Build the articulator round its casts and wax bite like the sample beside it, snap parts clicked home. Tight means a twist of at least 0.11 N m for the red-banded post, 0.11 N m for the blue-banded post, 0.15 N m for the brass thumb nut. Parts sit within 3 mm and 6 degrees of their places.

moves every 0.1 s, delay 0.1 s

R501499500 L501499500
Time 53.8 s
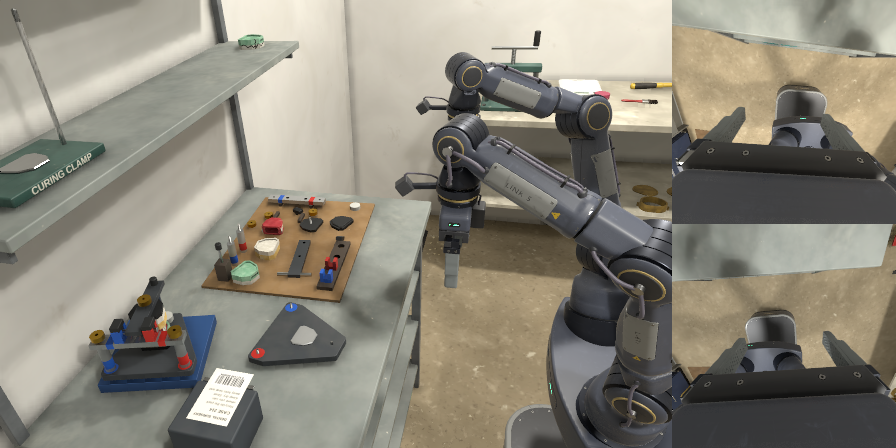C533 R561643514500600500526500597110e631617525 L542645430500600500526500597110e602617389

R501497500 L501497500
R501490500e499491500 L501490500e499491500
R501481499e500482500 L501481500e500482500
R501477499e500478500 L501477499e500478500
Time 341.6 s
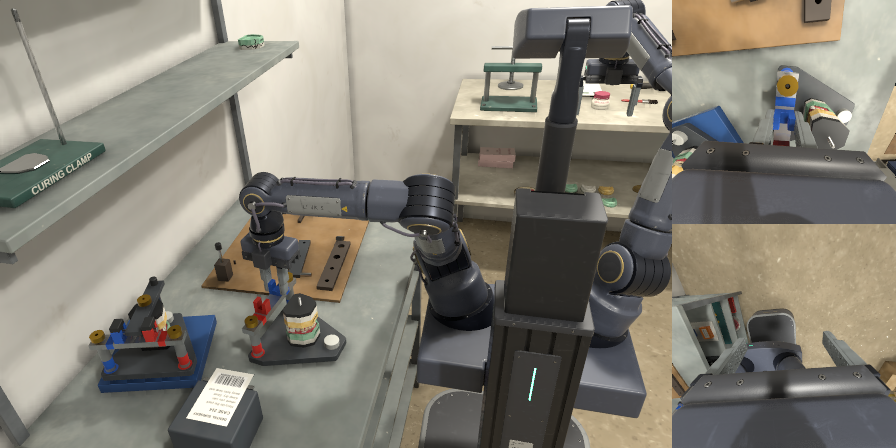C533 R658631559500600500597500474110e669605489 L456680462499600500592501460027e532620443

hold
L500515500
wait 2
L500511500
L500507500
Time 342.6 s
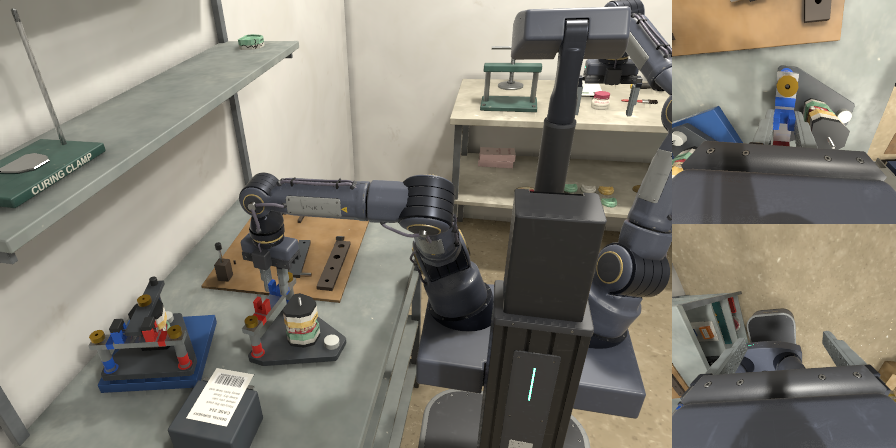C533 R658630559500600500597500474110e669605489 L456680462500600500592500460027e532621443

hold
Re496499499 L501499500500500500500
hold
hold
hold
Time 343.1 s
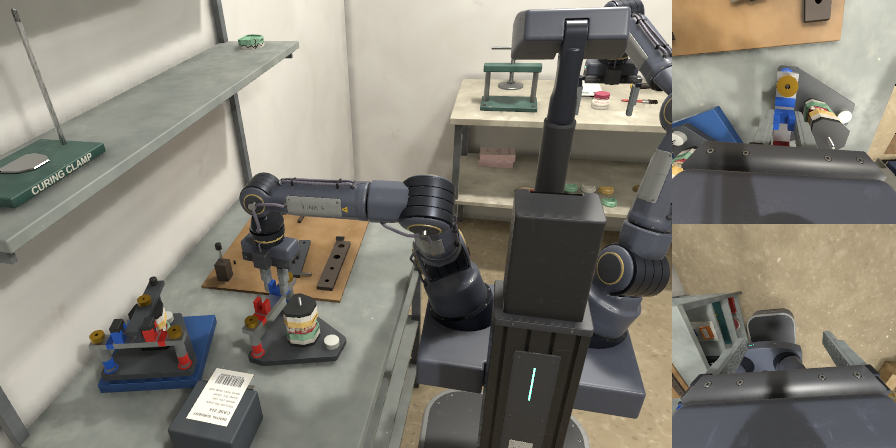C533 R658630559500600500597500474110e668605489 L456680462499600500592500460027e532621443

hold
hold
hold
hold
L501499500500500500510
L501499500500500500509
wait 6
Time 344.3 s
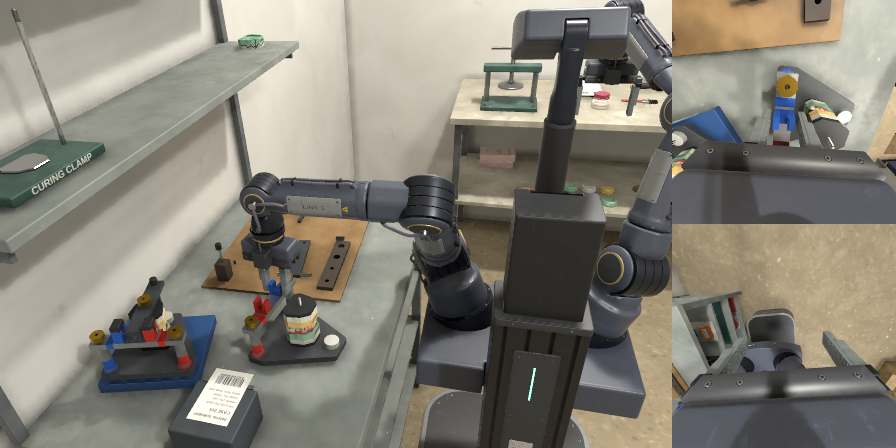C533 R658630559500600500597500474110e668605489 L456680462499600500592500460036e532621443

hold
L500492501500496499500
L501480504500490499500
L502477513500482500500
L503484522500473500518
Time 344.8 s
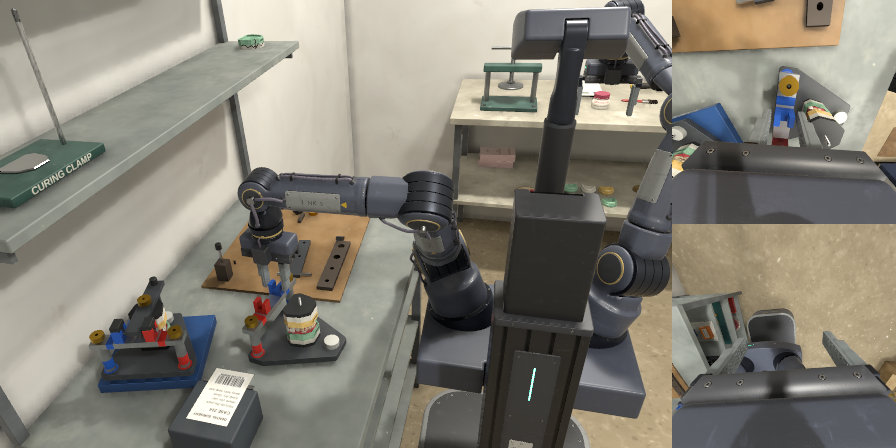C533 R658630559500600500597500474110e668605489 L456676463500600500594500467036e532619445

L503493527500467500500
L503498527501465500500
L504501524501465500500
L503503522500466500500
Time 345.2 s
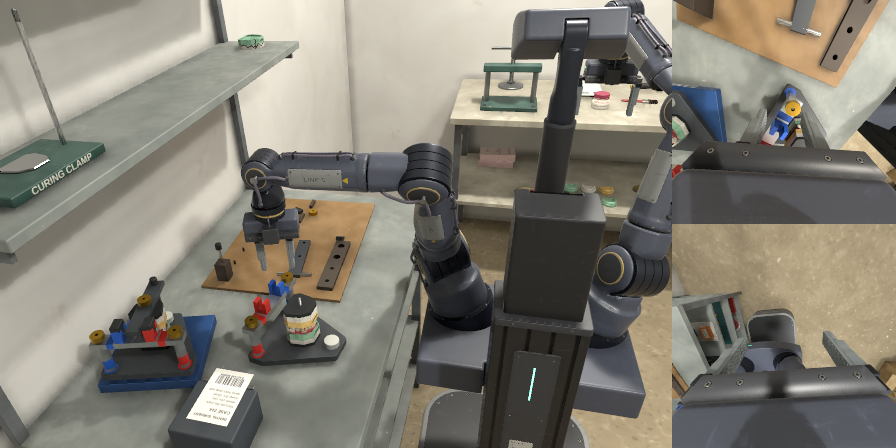C533 R658631559500600500597500474110e668605489 L457672473500600500599500512054e533611456

L503504521500466500500
L503504521500465500500
L503504519500466500500
L502504519501466500500
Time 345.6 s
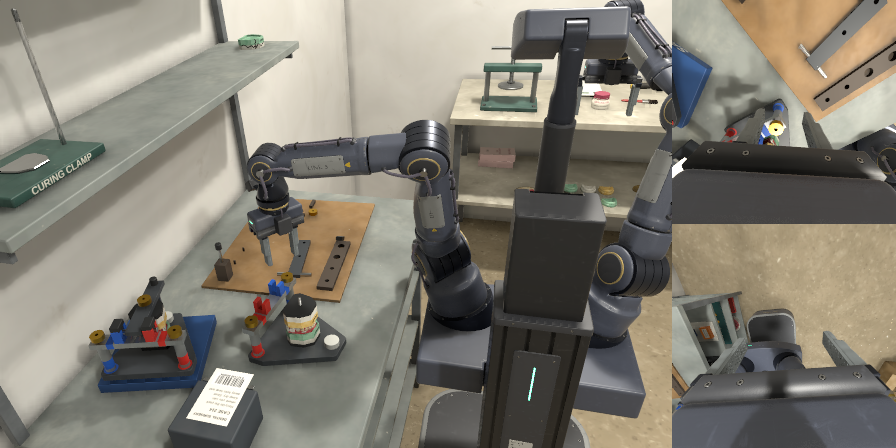C533 R658631559500600500597500474110e668605489 L458673483500600500580500560054e534606468

L503505519501465500500
L503505518500465500500
L503505517500466500500
L502506517500466500500
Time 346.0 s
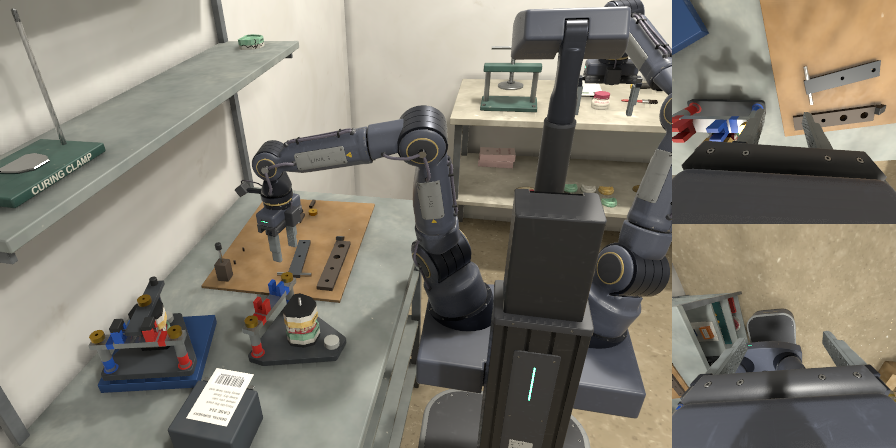C533 R658631559500600500597500474110e668605489 L459675491500600500540500592054e534603478

L503506518500465500500
L502506518501466500500
L503507518501465500500
L503508517500465500500
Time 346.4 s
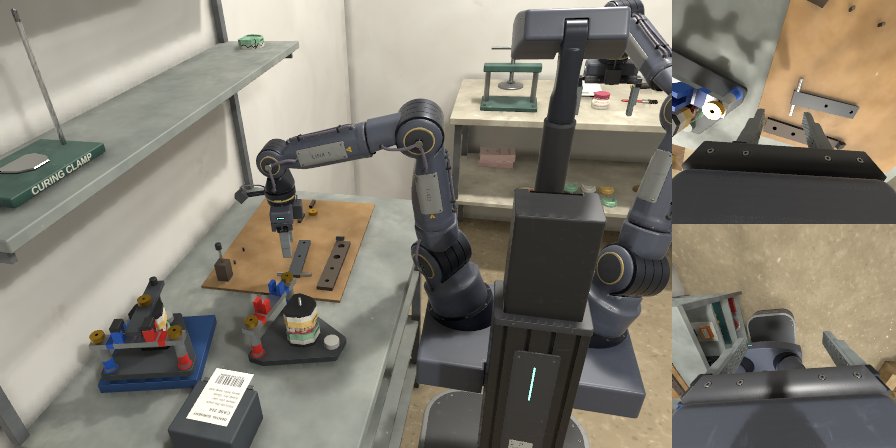C533 R658631559500600500597500474110e668605489 L459678499500600500490500600054e534602485

L502508518500465500500
L502508518500466500500
L503509519500466500500
L503510520501465500500
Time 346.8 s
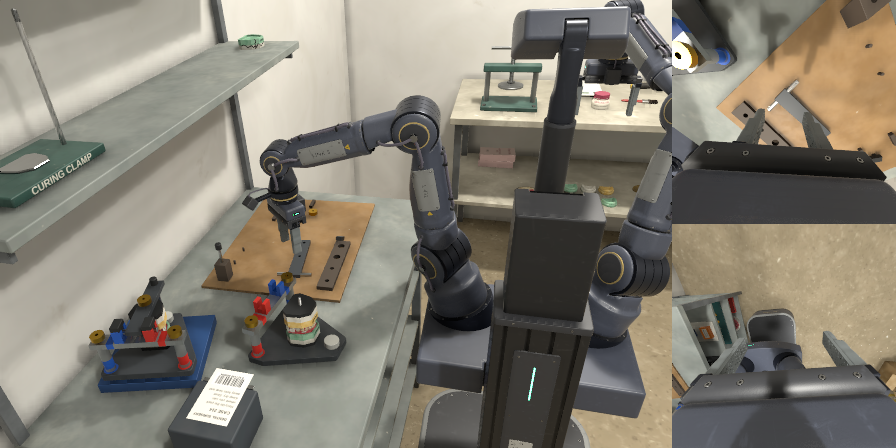C533 R658631559500600500597500474110e668605489 L460682507500600500442501582054e533602489

L503511520501466500500
L503514521500465500500
L503517520500467500500
L503520518500471500500
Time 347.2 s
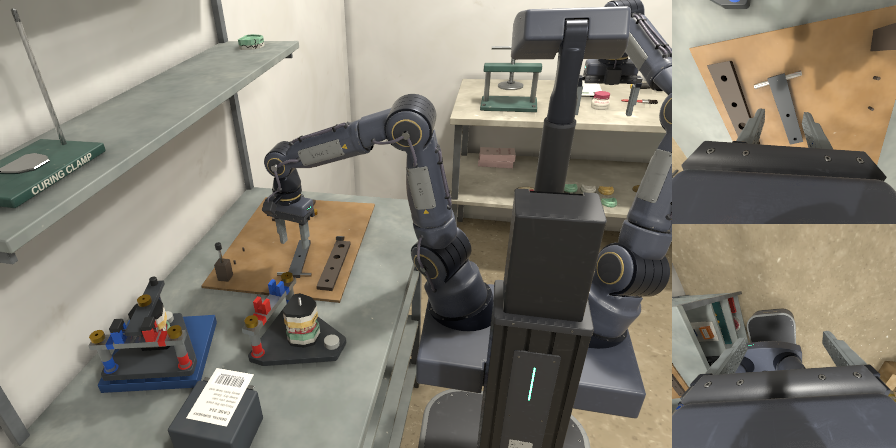C533 R658631559500600500597500474110e668605489 L461687517500600500409500541054e530602493

L502519513500479501500
L501515505
L500509500501498500500
L500506498
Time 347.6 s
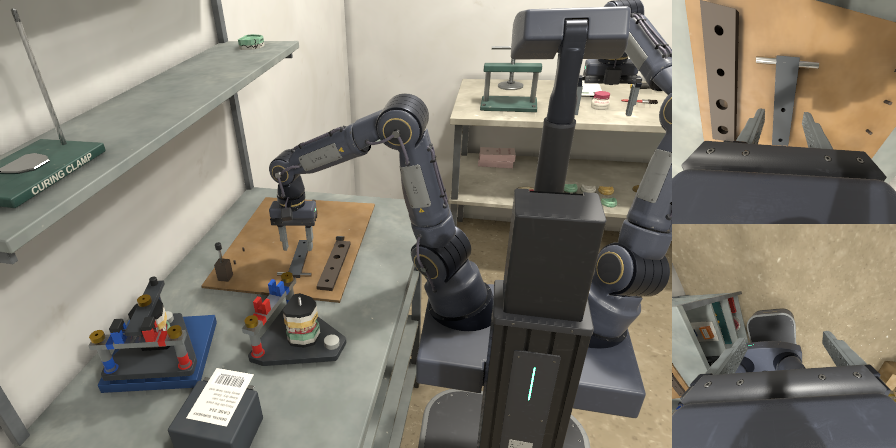C533 R658631559500600500597500474110e668605489 L461695522500600499401500512054e527603497

L500503499
L501501499
hold
L500500499
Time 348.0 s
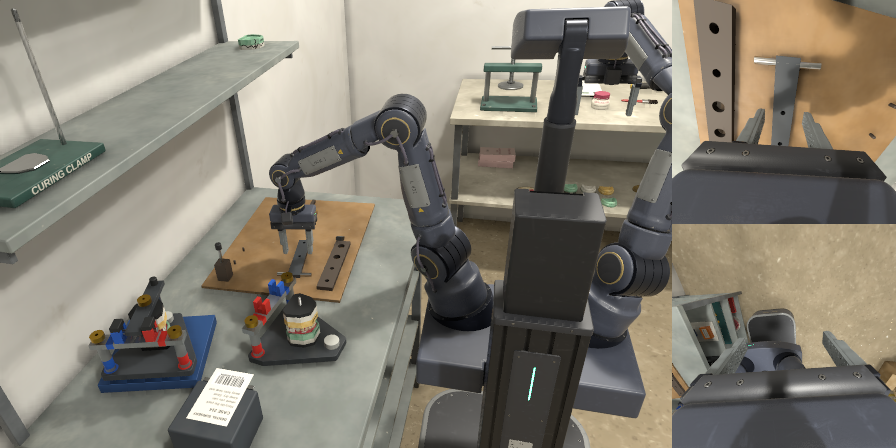C533 R658631559500600500597500474110e668605489 L461697522500600500401500512054e526603498

hold
hold
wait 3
L501498499
hold
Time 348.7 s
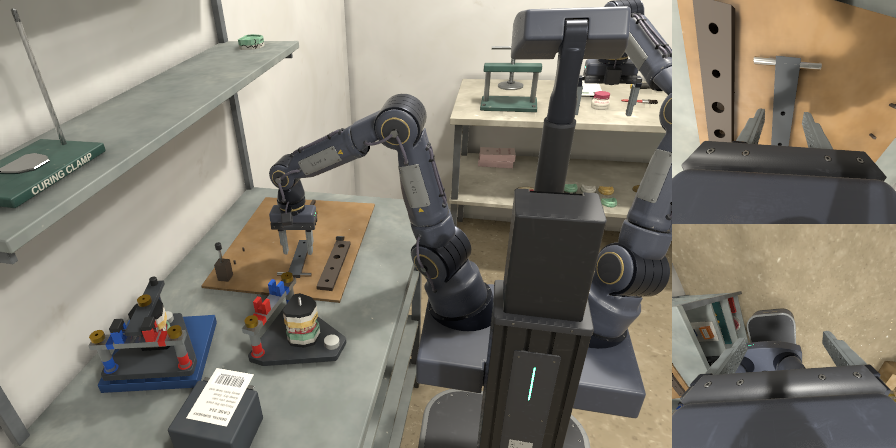C533 R658631559500600500597500474110e668605489 L461698522500600500401500512054e526603498

hold
hold
L501509499500500500490
L502517499
L501513499
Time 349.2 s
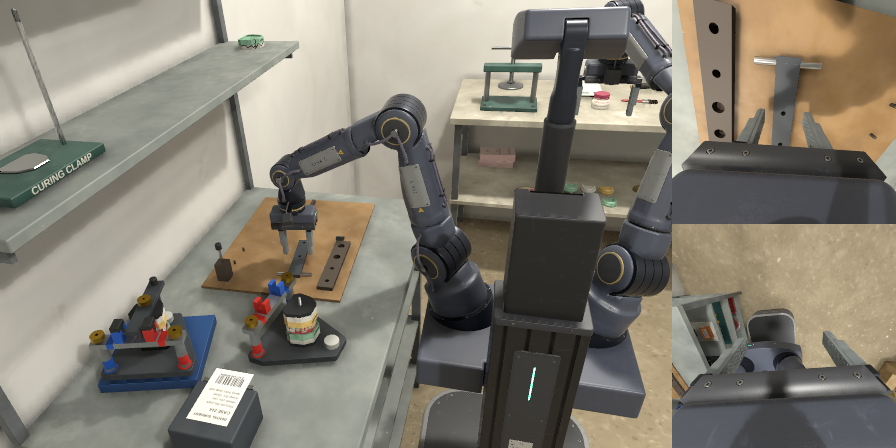C533 R658631559500600500597500474110e668605489 L462699522500600500401500512054e526603498

L501506499
hold
hold
L500499499500500501478
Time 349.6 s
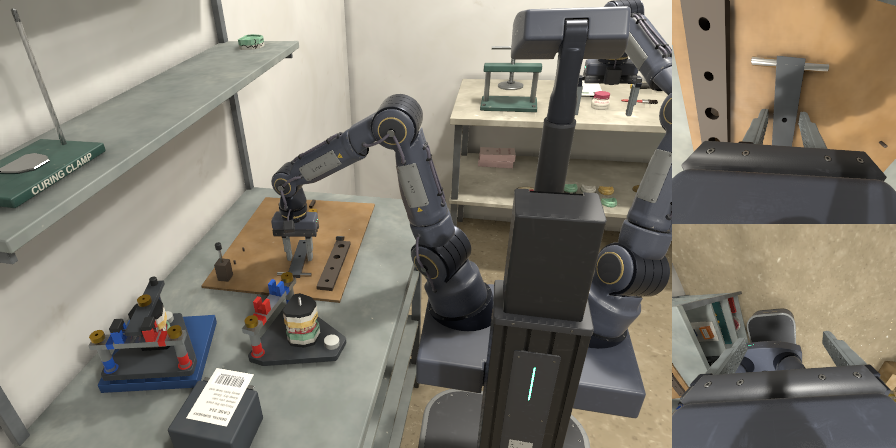C533 R658631559500600500597500474110e668605489 L462703522500600500401500512044e525603499

hold
hold
hold
hold
L500495500
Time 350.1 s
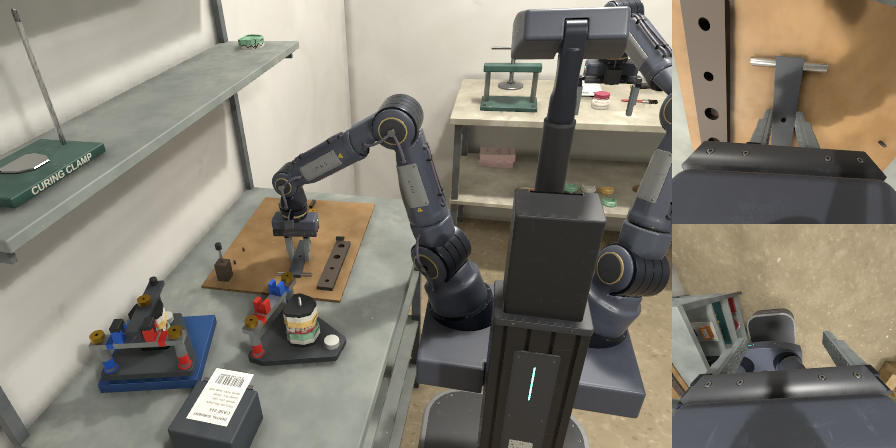C533 R658631559500600500597500474110e668605489 L462703522500600500401500512031e525603499

L500490499
L501484499
L501482499
L500488499
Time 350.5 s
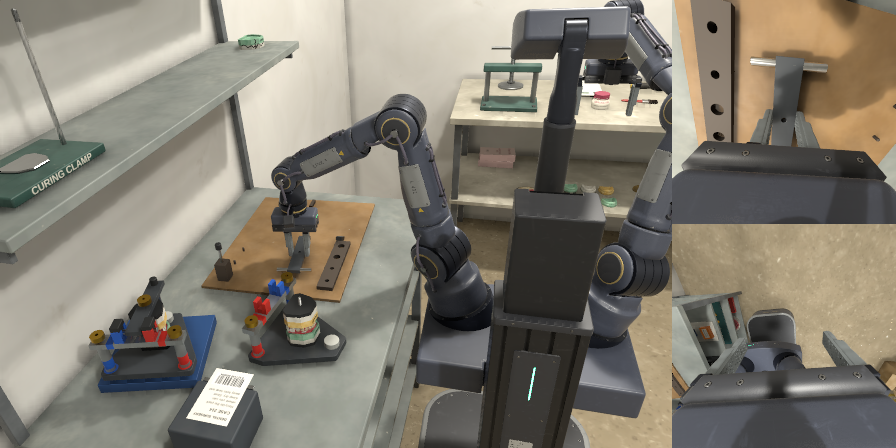C533 R658631559500600500597500474110e668605489 L462698522499600500401499512031e526603497

hold
hold
hold
L501486497500504500500
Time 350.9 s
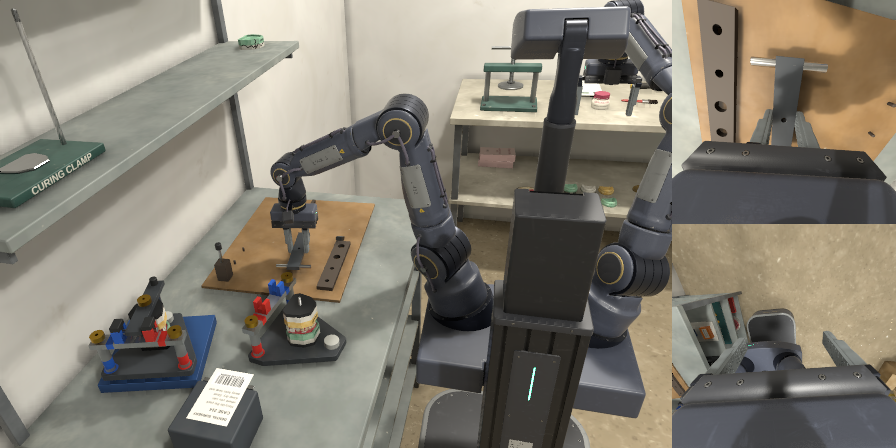C533 R658631559500600500597500474110e668605489 L462697522500600500401500512031e527603496

L501472493500510500500
L502463482500517500500
L502463471500523499500
L503466462500528499500
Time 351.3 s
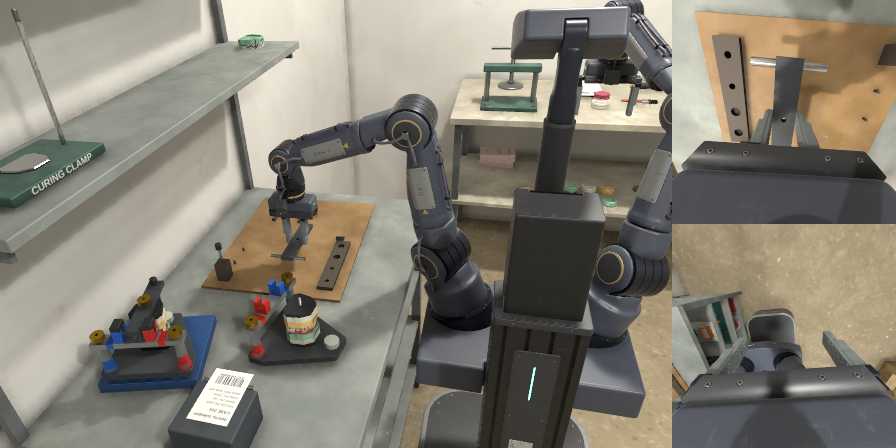C533 R658631559500600500597500474110e668605489 L462685517500600500405500531031e531602492

L503470457500532500500
L503474455500534500500
L504479455499534500500
L504483456499534500500
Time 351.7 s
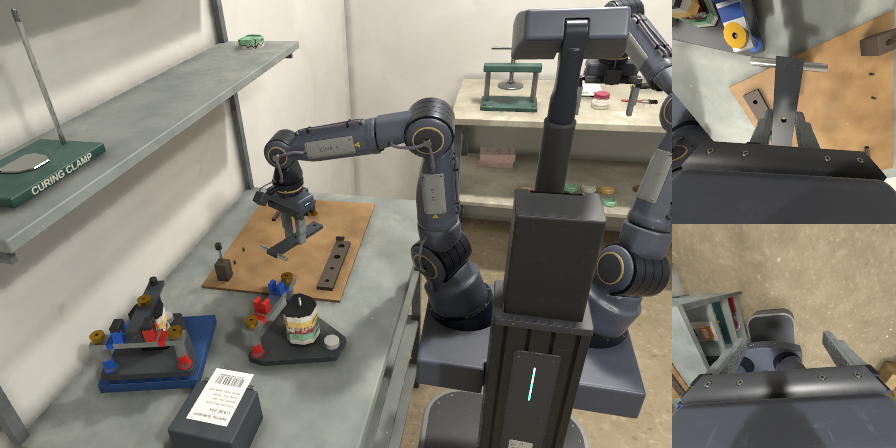C533 R658631559500600500597500474110e668605489 L464673499500600500430500571031e539601483

L503485457500535500500
L503487455500536500500
L503488454499535500500
L504490451499534500500e506512465
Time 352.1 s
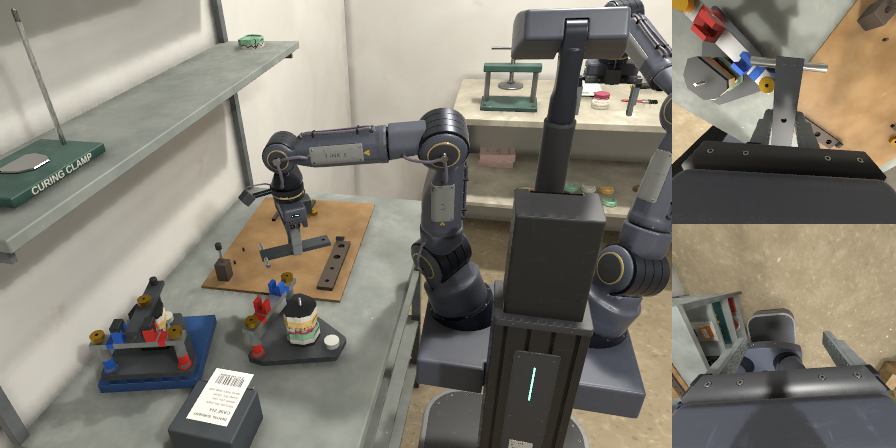C533 R658631559500600500597500474110e668605489 L466667480500600500475500597031e543603472

L504491449500534500500
L503495449500530500500
L503499451499527500500
L503505461499520501500
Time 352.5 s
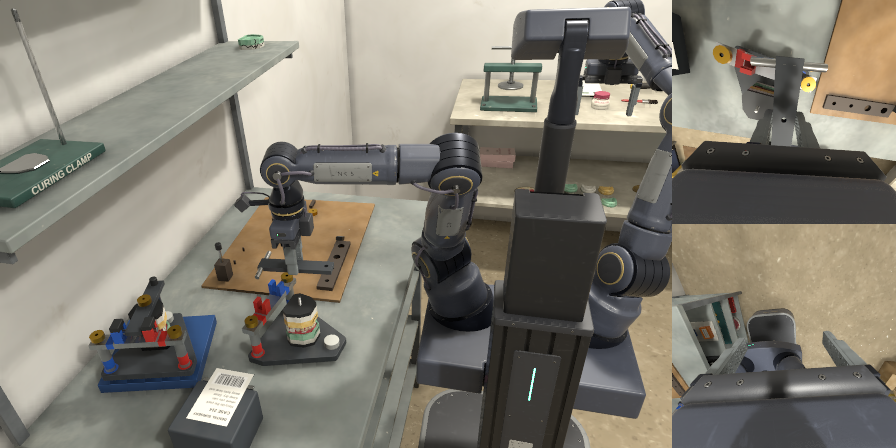C533 R658631559500600500597500474110e668605489 L468664458500600500522500598031e546609457

L502510472500513501500
L501512486500507500500
L501510496
L500507501
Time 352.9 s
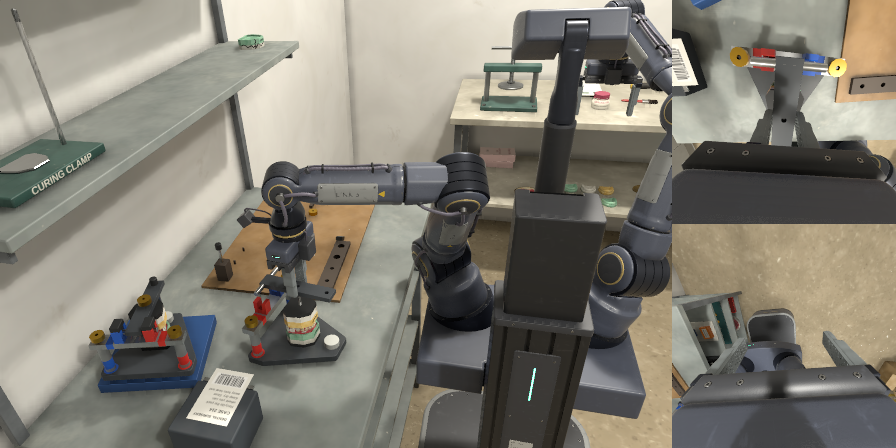C533 R658630559500600500597500474110e668605489 L469669448500600500539500592031e547614448

L500504500
L500502500
L501501500
hold
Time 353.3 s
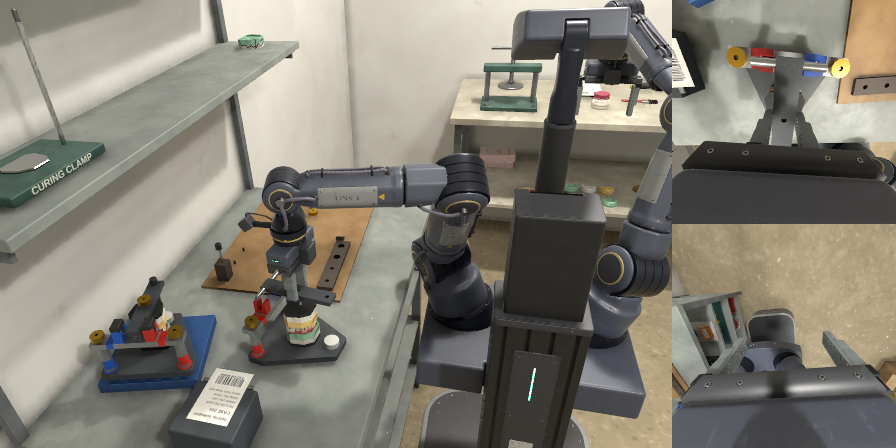C533 R658631559500600500597500474110e668605489 L469671448500600500539500592031e547615448

hold
L500499500
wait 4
L500500500
L500500501
hold
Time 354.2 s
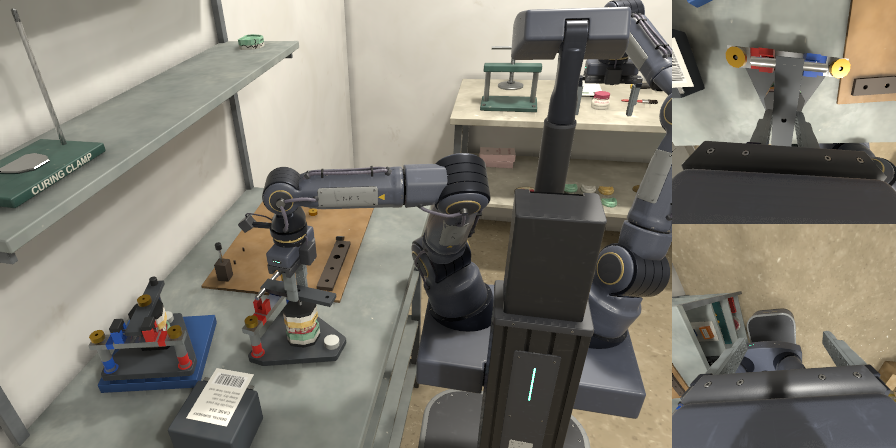C533 R658631559500600500597500474110e668605489 L469671448500600500539500592031e547615448

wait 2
L500500499
L500502499
L500504500
L501505500
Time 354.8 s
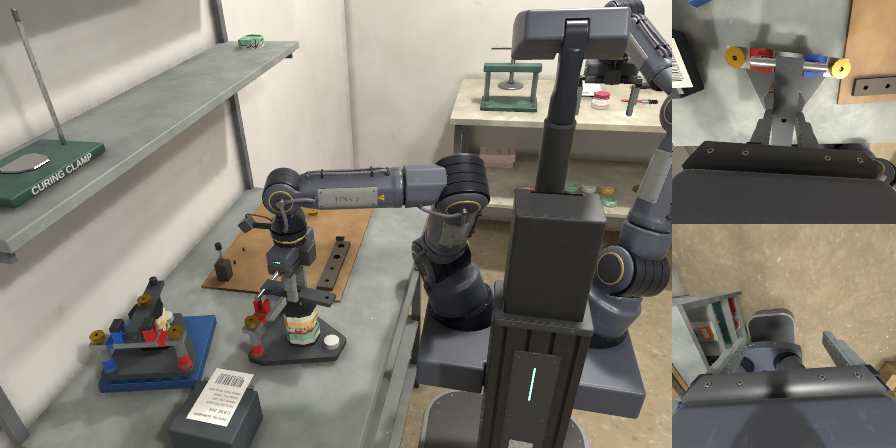C533 R658631559500600500597500474110e668605489 L469672448500600500539500592031e547615448

L501505500
L500505500
L500505500
L500505500
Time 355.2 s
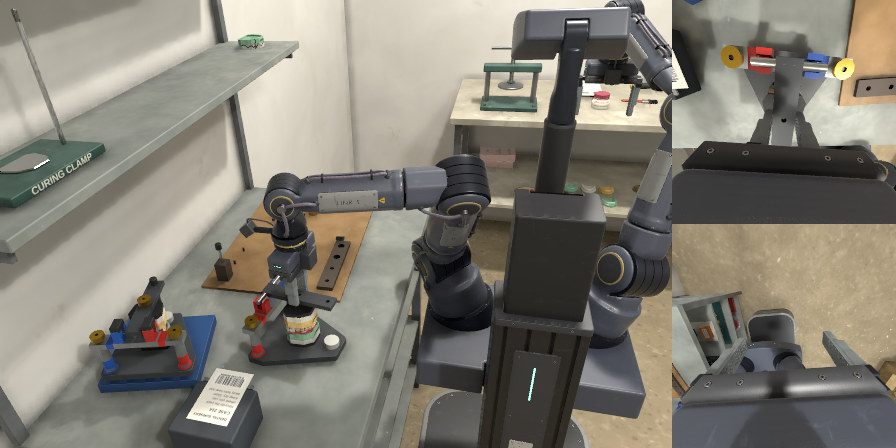C533 R658631559500600500597500474110e668605489 L469674448500600500539500592031e547615447

L500504500
L500505500
L501505499
L501504499
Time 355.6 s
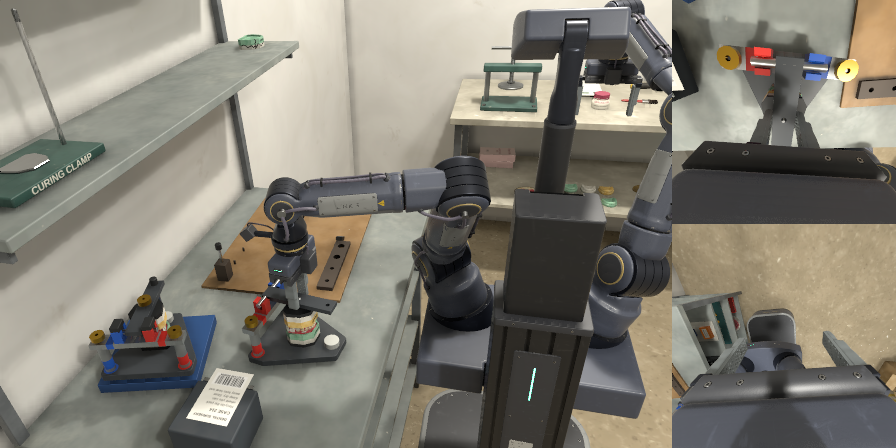C533 R658631559500600500597500474110e668605489 L469677448500600500539500592031e547615447

L500502500
L500501500500500500500
hold
hold
L500499500
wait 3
L500500500500500500510
L500500500500500500509
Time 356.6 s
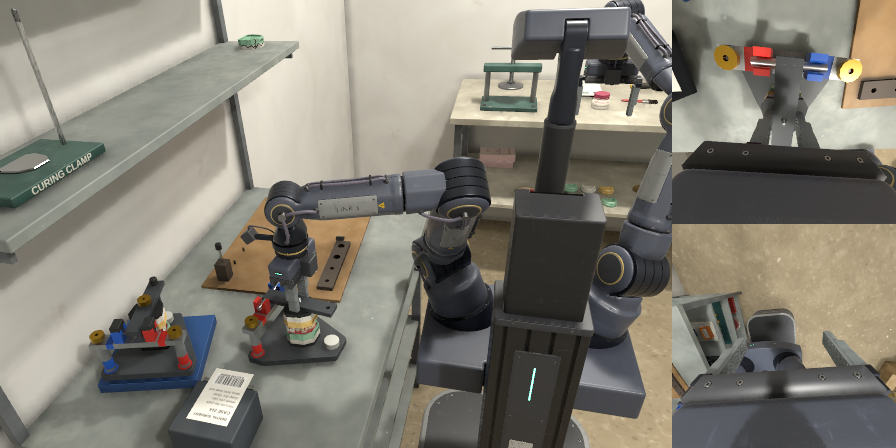C533 R658631559500600500597500474110e668605489 L469678448500600500539500592031e547616446

hold
hold
L501496501
L501485504500499500500
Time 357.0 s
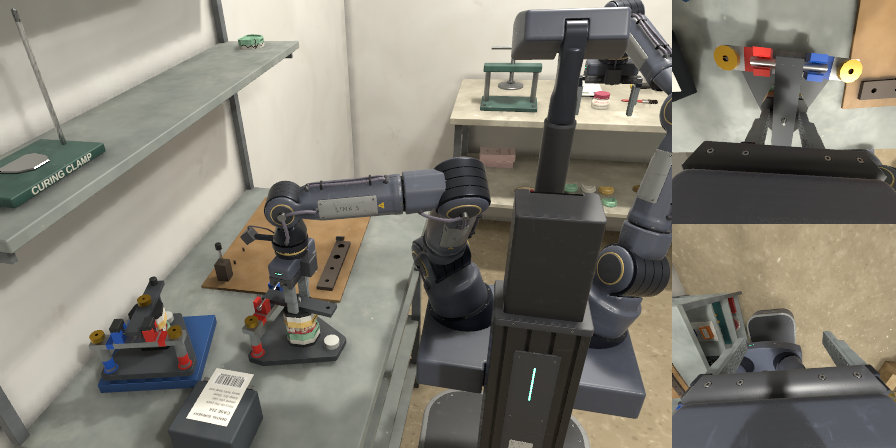C533 R658631559500600500597500474110e668605489 L469678448500600500539500592040e547616446

L501477511500498500500
L501478527500495500500
L501484543500492500508
L501492554500490500500
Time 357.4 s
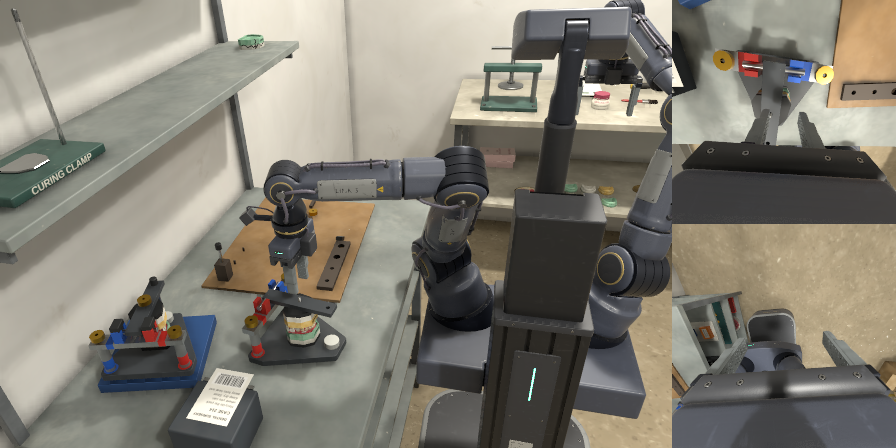C533 R658630559500600500597500474110e668605489 L469669457500600500534500594040e547613451

L501497558500489500500
L502501560500487500500
L502504560501486500500
L502505559501485500500e489492523
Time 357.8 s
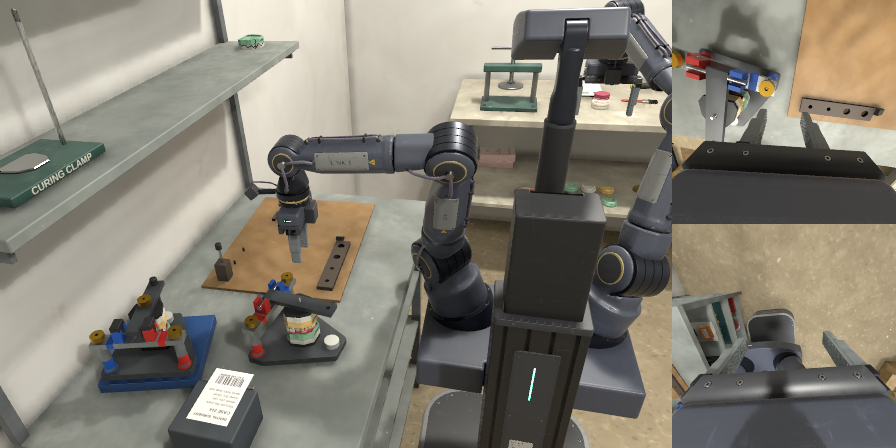C533 R658631559500600500597500474110e668605489 L469669482500600499516501599048e545606463

L501506560501484500500
L501508559501484500500
L501509558501484500500
L501510559501484500500
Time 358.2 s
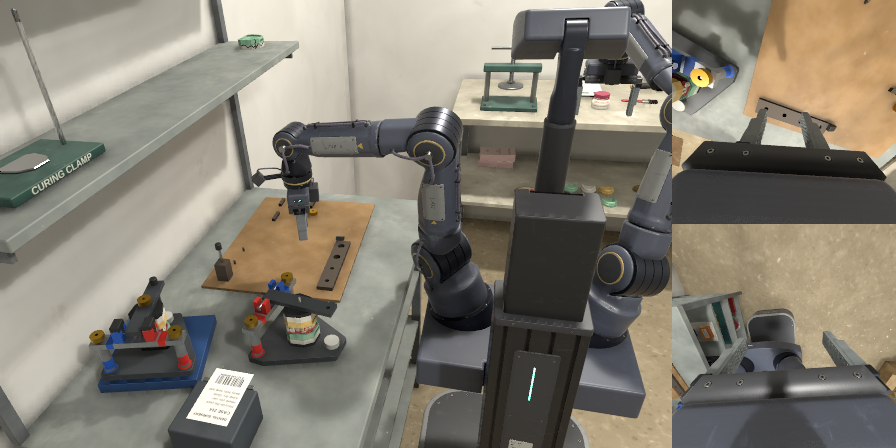C533 R658631559500600500597500474110e668605489 L469672508500600499492501600048e540603474

L501510558501484500500
L502511558501483500500
L502512559501483500500
L501513558500485500500
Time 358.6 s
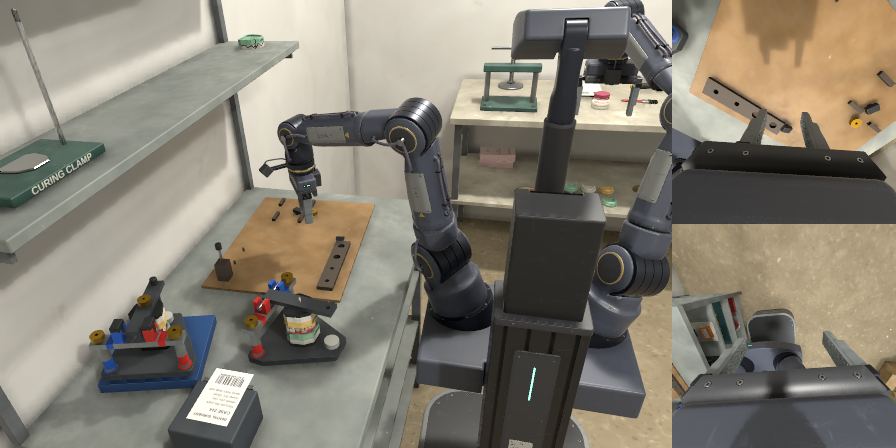C533 R658631559500600500597500474110e668605489 L469677534500600500468500595048e531602487

L501514559500486501500
L502515558501486501500
L502515555501487500500
L501516551501489500500
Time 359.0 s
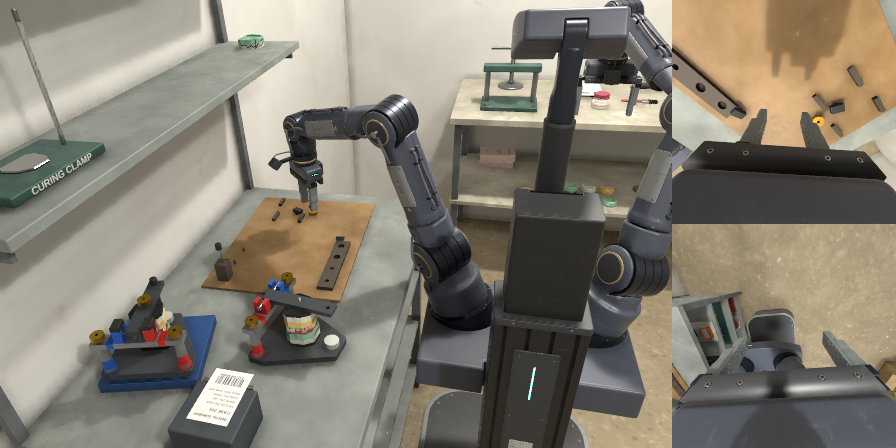C533 R658631559500600500597500474110e668605489 L468684559500600499449501586048e521605502

L501517545501492500500
L501518534501494501500
L501517522501496501500
L500514510
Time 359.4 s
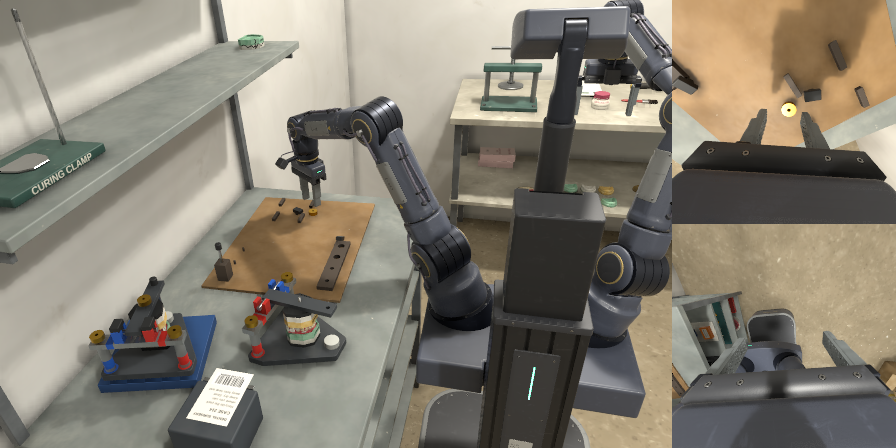C533 R658631559500600500597500474110e668605489 L468692577500600499439500579048e515610517

L500511502
L500506498500500500500
L500503498
L500502499
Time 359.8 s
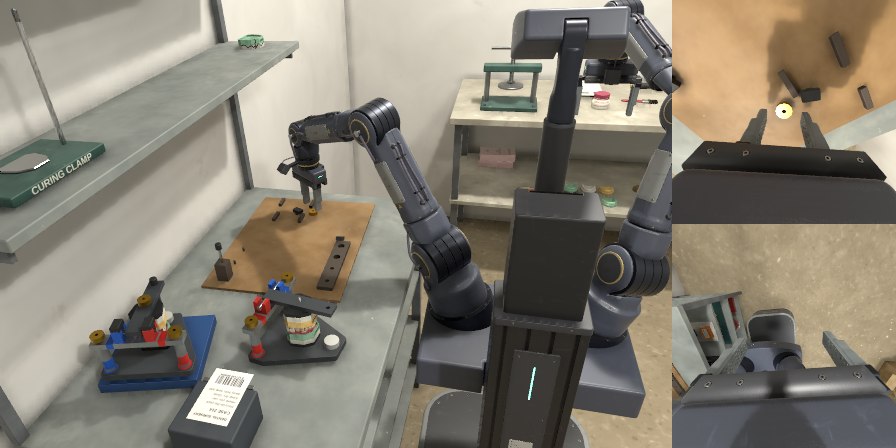C533 R658631559500600500597500474110e668605489 L468696579500600500438500579048e514612521

hold
hold
hold
L501499499
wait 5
L500499498
hold
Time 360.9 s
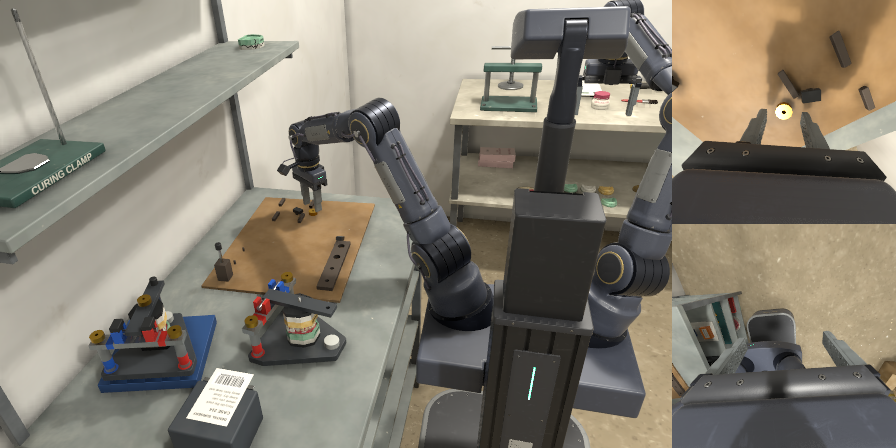C533 R658631559500600500597500474110e668605489 L468697579500600500438500579048e514612521

hold
hold
L501508499500500500490
L501516499
L500514499
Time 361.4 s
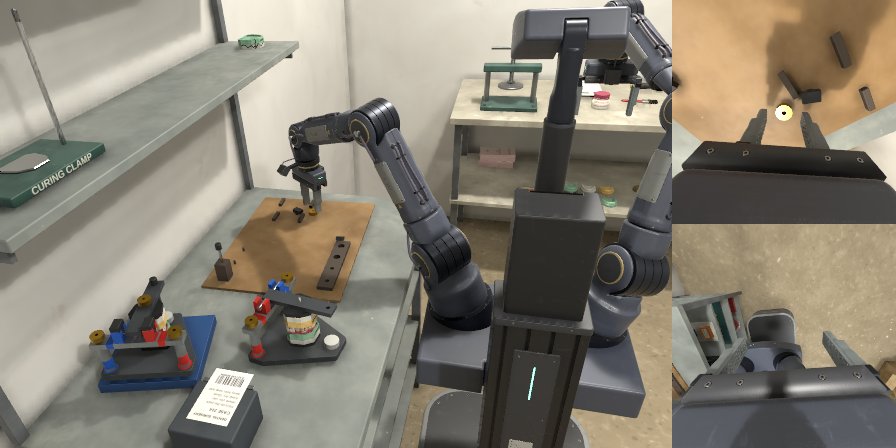C533 R658631559500600500597500474110e668605489 L468698579500600500438500579048e514612521

L500505499
hold
L500499499
L500499499501500500482
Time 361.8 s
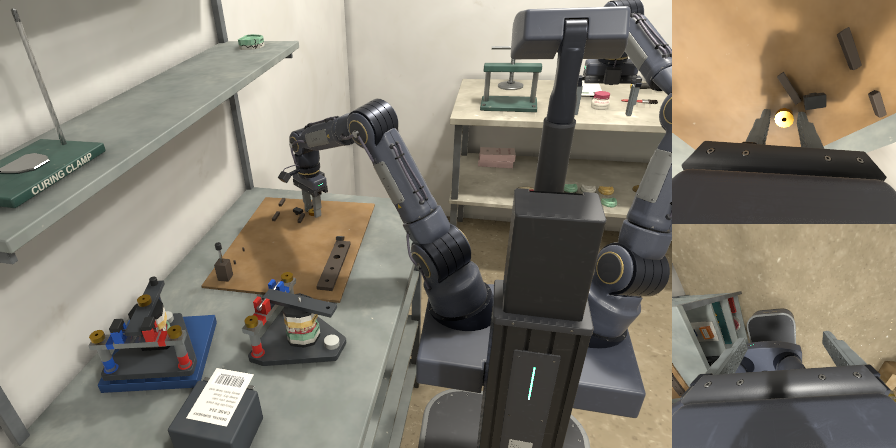C533 R658631559500600500597500474110e668605489 L468702579500600499438500579038e513613522

hold
L501499499
hold
L501498499500500500494
L501494499
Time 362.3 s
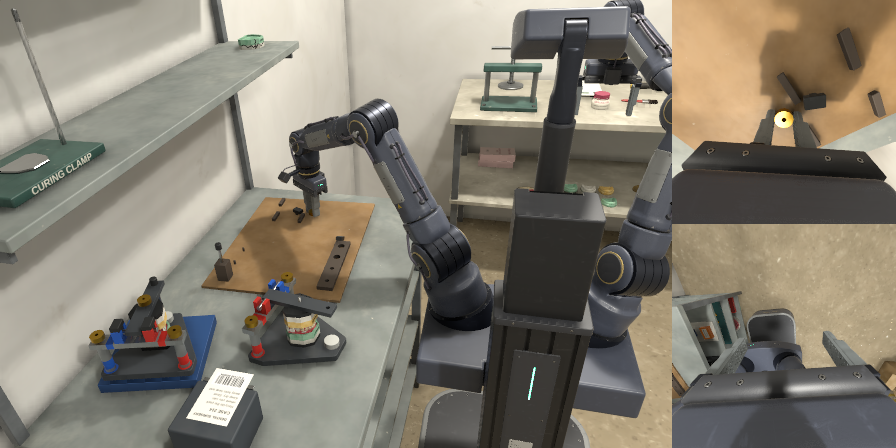C533 R658631559500600500597500474110e668605489 L468702579500600500438500579025e513613522

L500490499
L500485499
L500483499
L501488499
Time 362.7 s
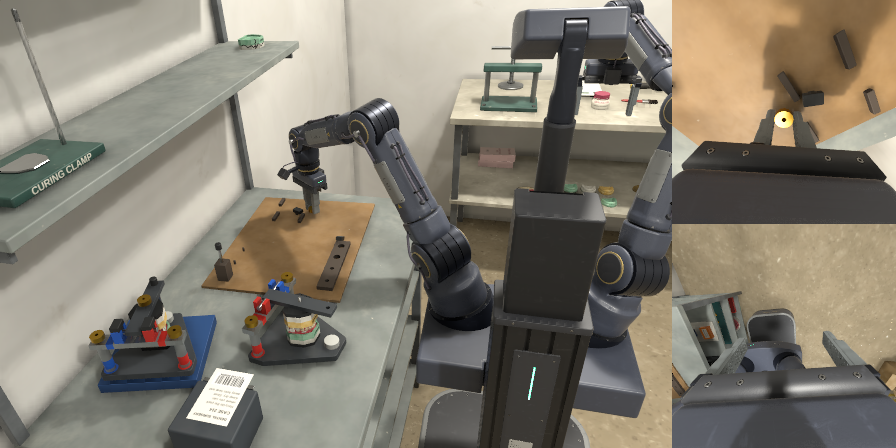C533 R658631559500600500597500474110e668605489 L468699579500600500438500579025e513612521

hold
L500499499
hold
L500498497500499500500
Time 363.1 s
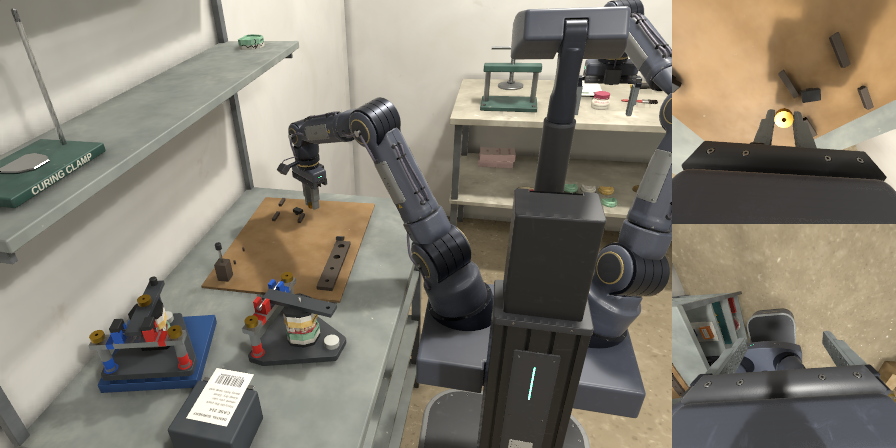C533 R658631559500600500597500474110e668605489 L468696579500600500438500579025e514611520

L501490491500496500500
L500481481500493500500
L500477467500488500500
L500478456500482500500
